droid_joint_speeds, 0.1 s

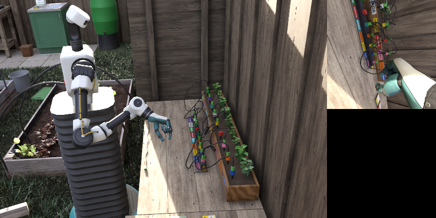R joints -16 44 131 -3 -76 7, 382 -438 165, 10 -65 -76, 99 13 2, 10, tips 15 29 124, 15 65 125, 7 43 74, -10 41 66, -22 39 59. Torso joints 420. Base. Camera 156 -1811 1066, 14 87 -47, 98 -19 -6

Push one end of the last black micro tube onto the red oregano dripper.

[0.02, -0.02, -0.01, 0.00, -0.01, -0.02, 0.89, 0.000, 0.000, 0.000, 0.000, 0.000, 0.000, 0.000, 0.000, 0.000, 0.000, 0.000, 0.000, 0.000, 0.000, 0.000, 0.000, 0.000, 0.000, 0.00]
